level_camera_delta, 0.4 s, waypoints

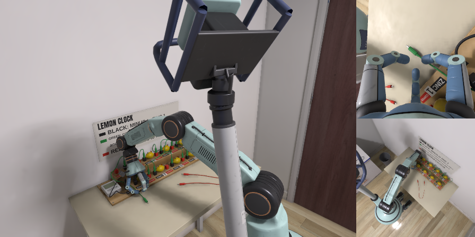R -198 661 826, 31 84 -44, -48 54 69, 28, tips 0 -22 133, 19 11 133, -19 12 133. Base. Camera 697, -1 34 94, 100 4 0

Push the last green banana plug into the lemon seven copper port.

R507505490500498500499t500500500i500500500m500500500
